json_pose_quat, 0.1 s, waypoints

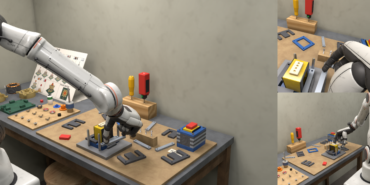R 488 -202 885, 5 41 -91, 99 -15 -1, 46, tips 22 19 177, 22 109 178, 9 64 90, -14 60 80, -31 59 72. Base. Camera -415 -1049 1496, 73 59 -33, 62 -78 -2
{"arm": {"position": [0.488, -0.202, 0.885], "rotation": [0.140, -0.740, -0.639, -0.157], "gripper": 0.046, "thumb": [0.022, 0.019, 0.177], "index": [0.022, 0.109, 0.178], "middle": [0.009, 0.064, 0.090], "ring": [-0.014, 0.060, 0.080], "little": [-0.031, 0.059, 0.072]}, "base": [0.000, 0.000, 0.000]}

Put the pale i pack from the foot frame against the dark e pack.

{"arm": {"position": [0.488, -0.202, 0.947], "rotation": [0.086, -0.805, -0.576, -0.113], "gripper": 0.031, "thumb": [0.023, 0.039, 0.175], "index": [0.024, 0.090, 0.175], "middle": [0.009, 0.064, 0.089], "ring": [-0.015, 0.061, 0.079], "little": [-0.030, 0.059, 0.072]}}
